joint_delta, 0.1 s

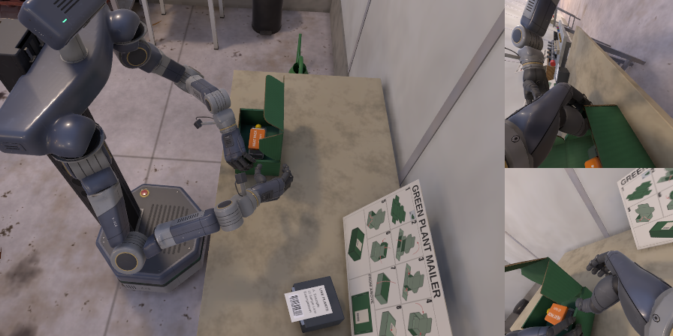R joints 53 39 -64 90 86 -47 28, 555 -71 156, -2 94 -34, 100 2 0, 62, tips 15 8 124, 21 85 126, 4 85 125, -12 85 121, -27 88 109. L joints 37 38 -76 108 41 -66 -46, 459 -2 58, 51 1 -86, -3 100 0, 3, tips 13 -36 123, 22 -55 126, 3 -55 125, -14 -56 122, -31 -50 109. Torso joints 532. Base. Camera 536 -718 1119, -4 55 -83, 100 9 1

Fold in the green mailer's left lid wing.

R498502502498501500501501t501500501i500500500m500500500r500500500l500500500 L500499499494501502498497t508468485i498517492m502511495r501503499l502501499 B500500500
